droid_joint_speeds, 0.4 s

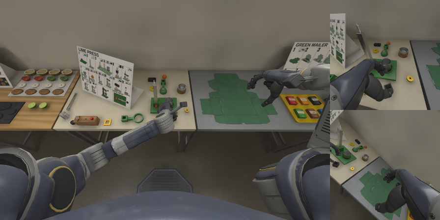R joints 76 56 -41 115 65 -107 1, 402 -360 333, 0 0 -100, 98 18 0, 71, tips 15 4 124, 24 90 125, 6 90 125, -10 40 66, -21 39 60. L joints 20 26 -81 97 -14 -75 106, 467 -48 100, 24 -45 -86, -88 -47 1, 46, tips 15 -17 124, 24 -78 125, 6 -78 125, -9 -40 66, -21 -39 60. Torso joints 674. Base. Head 0 58. Camera 102 -1 701, 53 0 -85, 0 -100 0

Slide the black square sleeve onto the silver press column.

[0.00, 0.00, 0.00, 0.00, 0.00, 0.00, 0.00, 0.26, 0.000, 0.000, 0.000, 0.000, 0.000, 0.000, 0.000, 0.000, 0.000, 0.000, 0.000, 0.000, 0.000, 0.000, 0.000, 0.18, -0.21, -0.14, -0.13, -0.27, 0.29, 0.19, 0.52, 0.000, 0.000, 0.000, 0.000, 0.000, 0.000, 0.000, 0.000, 0.000, 0.000, 0.000, 0.000, 0.000, 0.000, 0.000, 0.000, 0.000, 0.000, 0.000, 0.00, 0.00]
